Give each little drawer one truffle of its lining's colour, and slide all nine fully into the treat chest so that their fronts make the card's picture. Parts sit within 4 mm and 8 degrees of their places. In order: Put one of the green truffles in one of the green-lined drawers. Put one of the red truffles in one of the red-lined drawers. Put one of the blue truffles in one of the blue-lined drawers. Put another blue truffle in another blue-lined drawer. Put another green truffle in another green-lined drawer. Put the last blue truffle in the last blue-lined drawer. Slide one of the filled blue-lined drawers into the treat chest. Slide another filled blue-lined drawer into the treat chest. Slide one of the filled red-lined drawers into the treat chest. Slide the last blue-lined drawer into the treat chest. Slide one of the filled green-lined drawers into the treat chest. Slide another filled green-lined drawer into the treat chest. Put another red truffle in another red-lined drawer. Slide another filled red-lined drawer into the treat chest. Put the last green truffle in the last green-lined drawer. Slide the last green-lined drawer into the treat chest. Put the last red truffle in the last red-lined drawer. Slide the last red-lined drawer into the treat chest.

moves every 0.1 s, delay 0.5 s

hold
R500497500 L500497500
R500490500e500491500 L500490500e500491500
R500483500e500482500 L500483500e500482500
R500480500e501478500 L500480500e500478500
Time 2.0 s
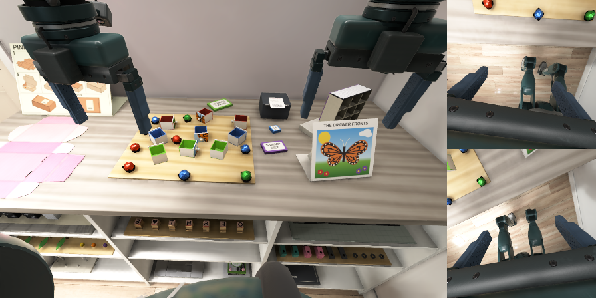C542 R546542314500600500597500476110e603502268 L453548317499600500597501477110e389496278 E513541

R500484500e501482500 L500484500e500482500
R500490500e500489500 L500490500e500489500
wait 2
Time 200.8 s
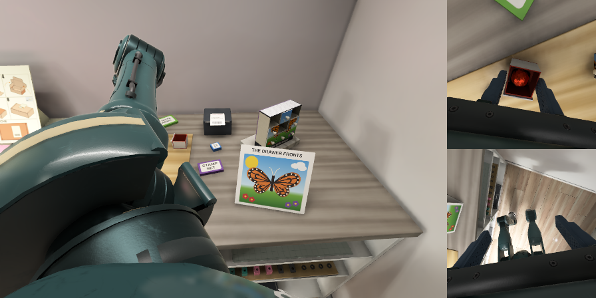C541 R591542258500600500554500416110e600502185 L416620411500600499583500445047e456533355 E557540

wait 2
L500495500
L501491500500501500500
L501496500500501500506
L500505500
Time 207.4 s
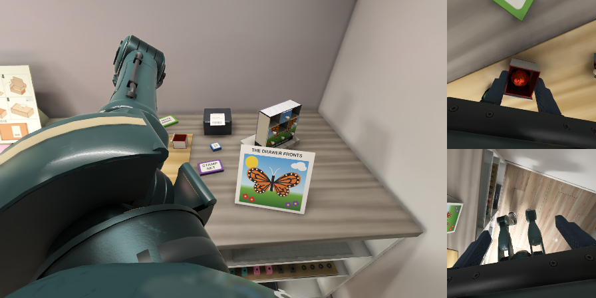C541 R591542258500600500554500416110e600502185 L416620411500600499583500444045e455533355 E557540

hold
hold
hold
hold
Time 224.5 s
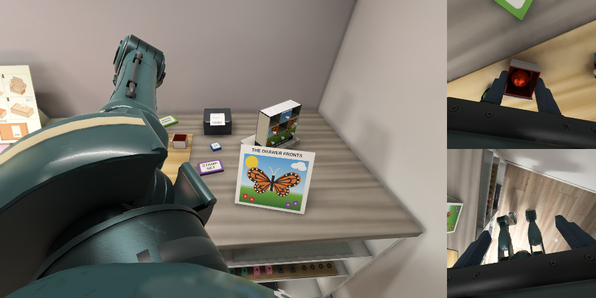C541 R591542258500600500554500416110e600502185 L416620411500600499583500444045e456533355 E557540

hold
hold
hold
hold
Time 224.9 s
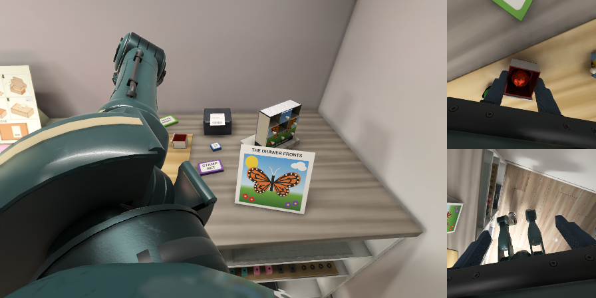C541 R591542258500600500554500416110e600502185 L416619411500600499583500444045e456533356 E557540

hold
hold
L499499501
L499500501
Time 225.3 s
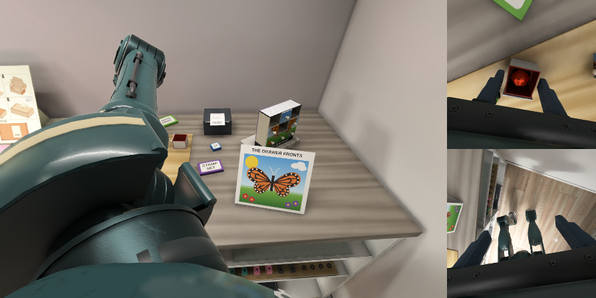C541 R591542258500600500554500416110e600502185 L416620411500600499583500444058e456533356 E557540

L499501500500499500500
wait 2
L500500500500500500496
hold
L501500500500500500496
hold
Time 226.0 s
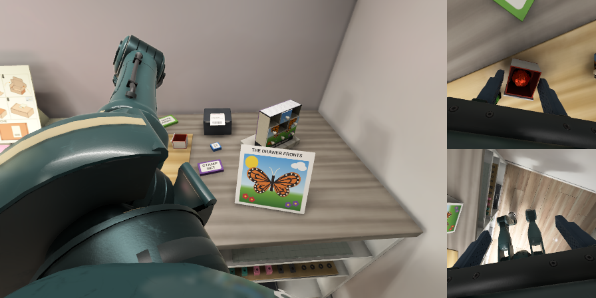C541 R591542258500600500554500416110e600502185 L416620411500600499584500445058e455533355 E557540

L500500500500500500496
hold
L500500500500500500496
hold
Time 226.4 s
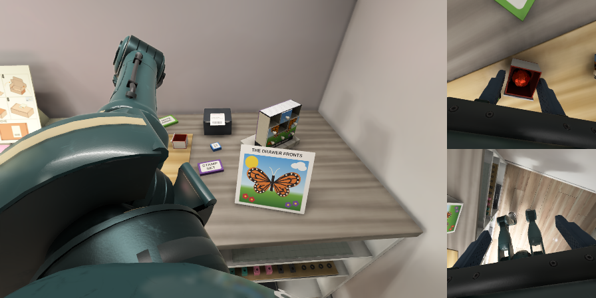C541 R591542258500600500554500416110e600502185 L416620411500600499584500445050e456533356 E557540

L500500500500500500496
hold
hold
hold
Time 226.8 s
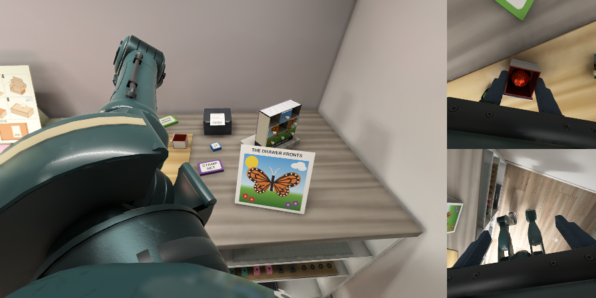C541 R591542258500600500554500416110e600502185 L416620411500600499584500445046e456533356 E557540

L500495500500501500506
L501491500
L501496500
L500504499e497500499
L499507499
L500504500501500500513
hold
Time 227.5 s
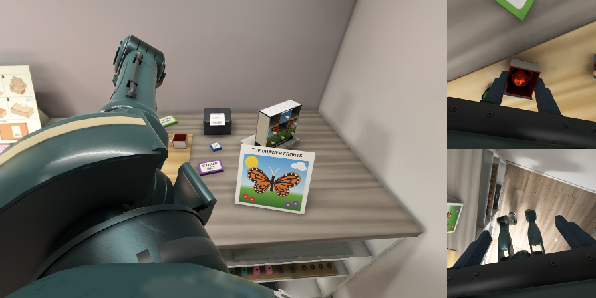C541 R591542258500600500554500416110e600502185 L416619411500600499583500444045e456532355 E557540

L501500500500501500500
hold
hold
hold
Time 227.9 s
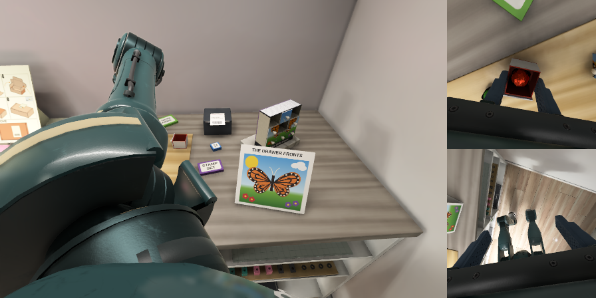C541 R591542258500600500554500416110e600502185 L416619411500600499583500444046e455532355 E557540

L499499500500499500500
hold
L499500501500499500500
L499501501
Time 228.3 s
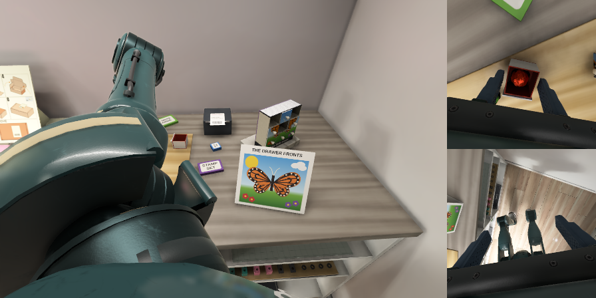C541 R591542258500600500554500416110e600502185 L416620411500600500583500444058e455532355 E557540

L500501500500500500496
hold
L500500500500500500496
L500500500500500500496
L500500500500500500496
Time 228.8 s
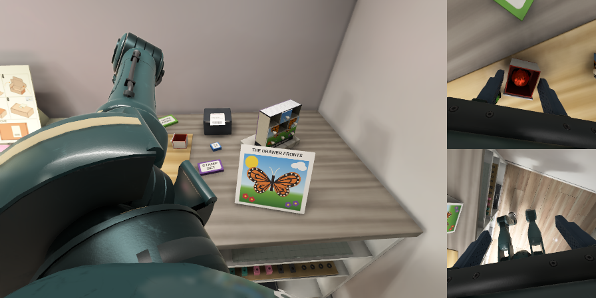C541 R591542258500600500554500416110e600502185 L416619411500600500583500445058e455533355 E557540

L500500501500500500496
L500500500500500500496
L500500500500500500496
hold
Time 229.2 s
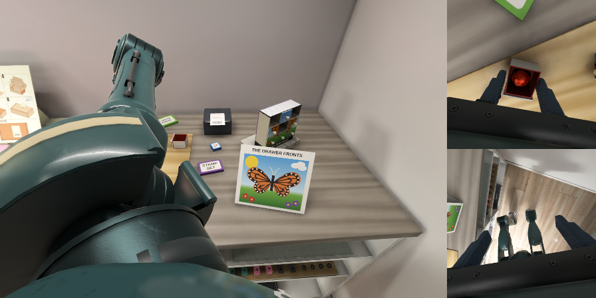C541 R591542258500600500554500416110e600502185 L416620411500600500583500445050e455533355 E557540

L500500500500500500496
hold
hold
hold
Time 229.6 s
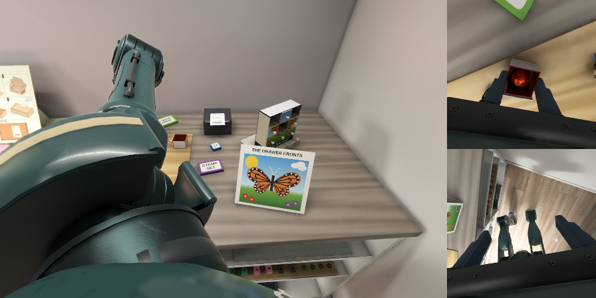C541 R591542258500600500554500416110e600502185 L416620411500600500583500445046e455533355 E557540

L501495500
L501492500500501500500
L501496500
L500504499
L500507500
L500504500500500500513
L500501500
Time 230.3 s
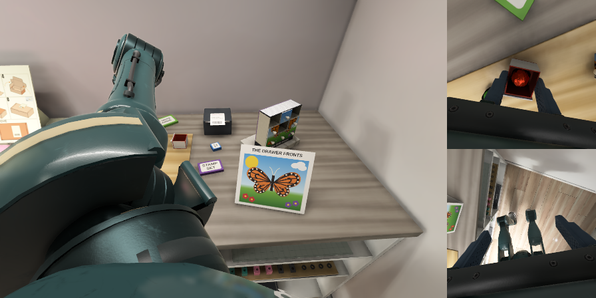C541 R591542258500600500554500416110e600502185 L416618411500600500583500445045e456531355 E557540

hold
hold
hold
hold
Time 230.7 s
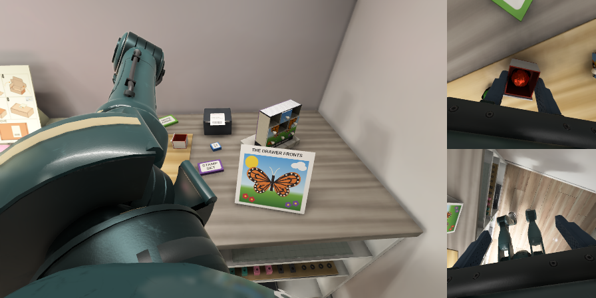C541 R591542258500600500554500416110e600502185 L416619411500600500583500444046e455532355 E557540

hold
L499500501500499500500
hold
L500501500
hold
L500500500500500500496
hold
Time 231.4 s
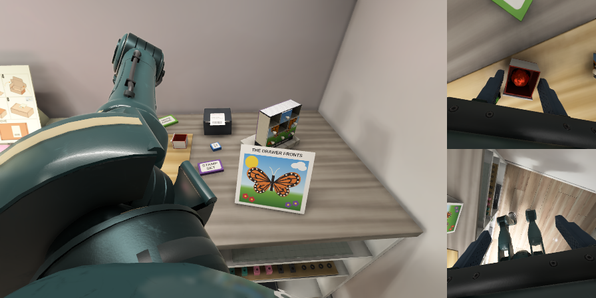C541 R591542258500600500554500416110e600502185 L416619411500600500583500444058e455533355 E557540

L500500500500500500496
hold
L500500500500500500496
hold
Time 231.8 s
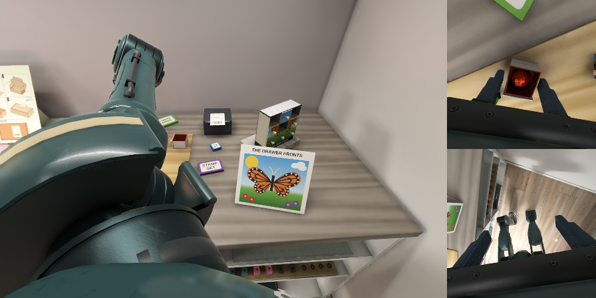C541 R591542258500600500554500416110e600502185 L416620411500600500583500445054e455533355 E557540

L500500500500500500496
hold
L500500500500500500496
hold
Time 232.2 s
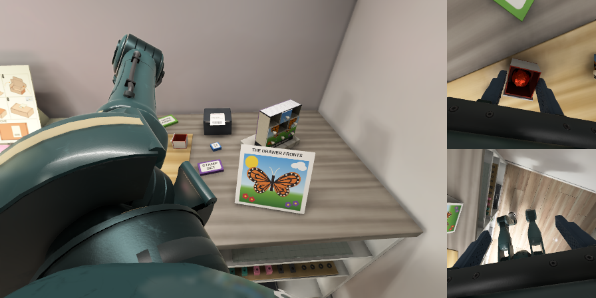C541 R591542258500600500554500416110e600502185 L416620411500600500583500445046e455533355 E557540

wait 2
L500495500500501500506
L500491500
L501496500
L500504499
L500507499
L500504500500500500513
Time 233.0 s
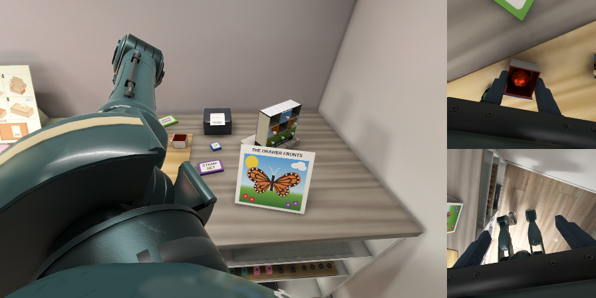C541 R591542258500600500554500416110e600502185 L416620411500600500583500445045e455532355 E557540

hold
L500500500
hold
hold
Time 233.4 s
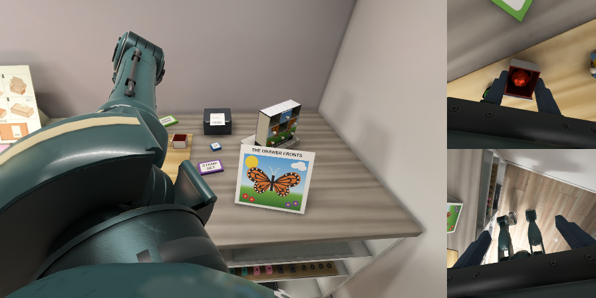C541 R591542258500600500554500416110e600502185 L416619411500600500583500444045e455532355 E557540

hold
hold
hold
L499500501
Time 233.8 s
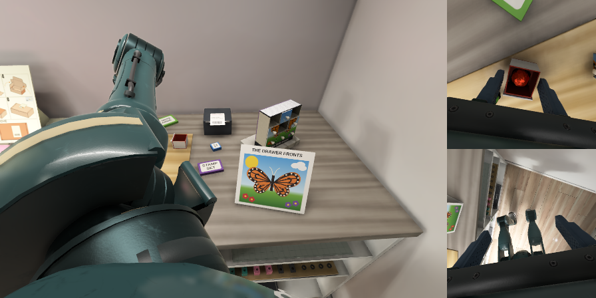C541 R591542258500600500554500416110e600502185 L416619411500600500583500444058e455532355 E557540

L499501501500500500496
L500501500
L500500500500500500496
hold
L500500500500500500496
hold
L500500500500500500496
hold
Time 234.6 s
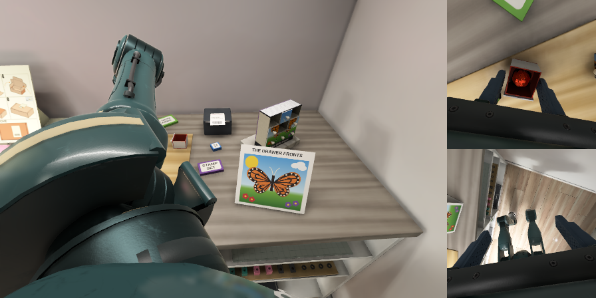C541 R591542258500600500554500416110e600502185 L416620411500600500583500444051e455533355 E557540

L500500500500500500496
hold
hold
hold
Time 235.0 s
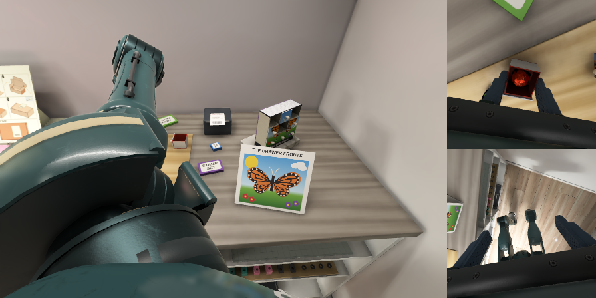C541 R591542258500600500554500416110e600502185 L416620411500600500583500444046e455533355 E557540

L501495500500500500506
L501491500
L501496500
L499504499
L499507499
L499504500500500500513
L500501500
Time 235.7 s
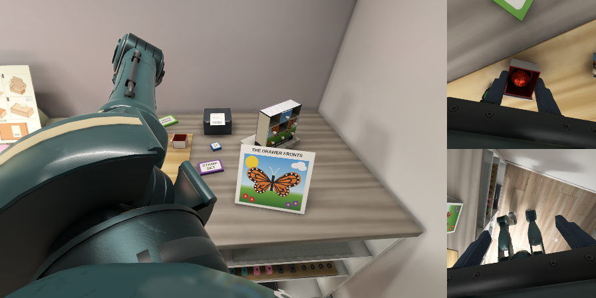C541 R591542258500600500554500416110e600502185 L416618411500600500583500444045e456531355 E557540

hold
hold
hold
hold
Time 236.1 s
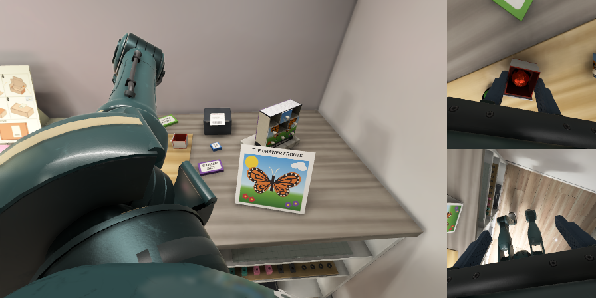C541 R591542258500600500554500416110e600502185 L416619411500600500583500444049e455533355 E557540

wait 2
L499500500
L499501500500500500496
hold
L500500500500500500496
L500500500500500500496
L500500500500500500496
L500500500500500500496
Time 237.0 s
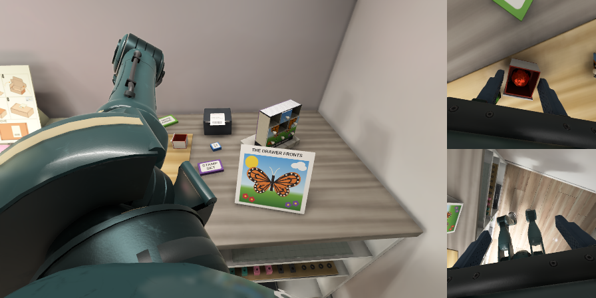C541 R591542258500600500554500416110e600502185 L416619411500600500583500444058e455533355 E557540

L500500500500500500496
L500500500500500500496
hold
L500500500500500500496
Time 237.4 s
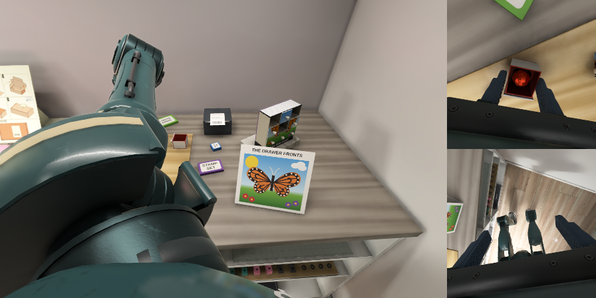C541 R591542258500600500554500416110e600502185 L416620411500600500583500444048e455533355 E557540

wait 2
L501495500
L501491500
L501496500
L500505499
L500507500
L500504500500500500513
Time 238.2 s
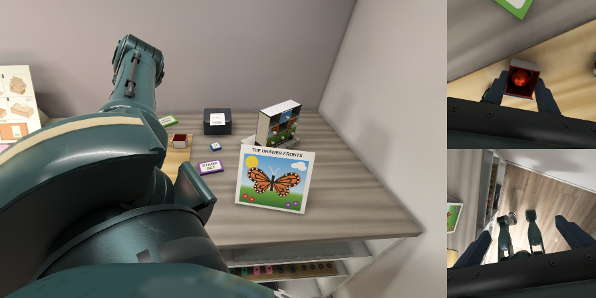C541 R591542258500600500554500416110e600502185 L416620411500600500583500444045e455532355 E557540

hold
hold
hold
hold
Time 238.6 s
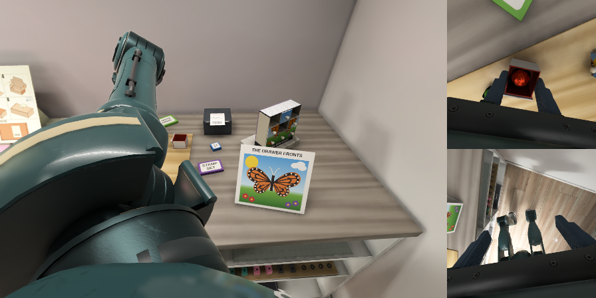C541 R591542258500600500554500416110e600502185 L416619411500600499583499444045e456532355 E557540

hold
L500489500
L500476499
L501462494501500500500
L502455486503500498500e514457492
L503455475506500496500e513446485
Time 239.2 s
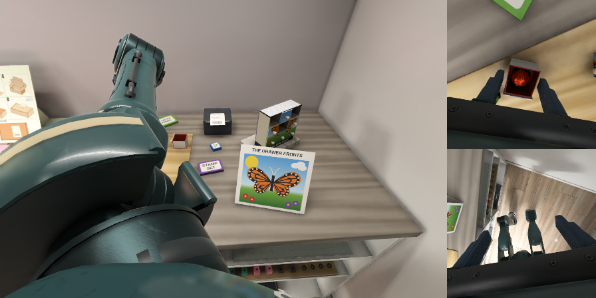C541 R591542258500600500554500416110e600502185 L416620411500600500583500444058e455533355 E557540

L503459465507501495500e511443479
L503463461508501495500
L503466463507500495500
L503474470506500496500
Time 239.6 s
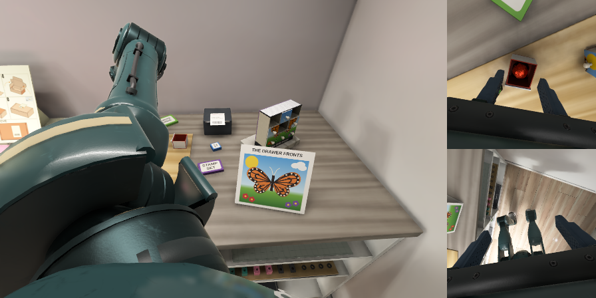C541 R591542258500600500554500416110e600502185 L417606408501600502583500444058e460521354 E557540

L503482479504500497500
L501491489
L500497496
hold
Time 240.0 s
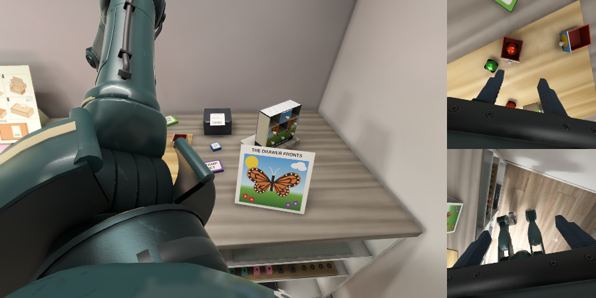C541 R591542258500600500554500416110e600502185 L418592395508599512582500443058e464499344 E557540

hold
hold
hold
hold
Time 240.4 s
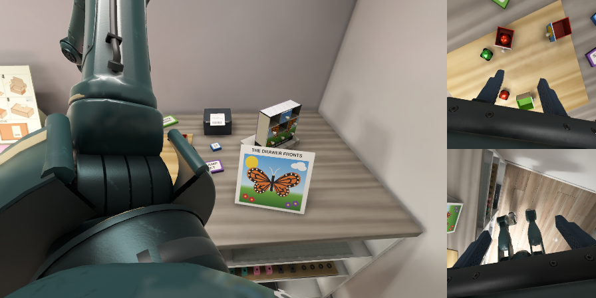C541 R591542258500600500554500416110e600502185 L418585387511598517583500444058e464493340 E557540

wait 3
L500501501501501500500
L498501502501502501500
L497501503502502503500
L495500505502503505500
L494500506503504506500
L492500507504505508500e505502502
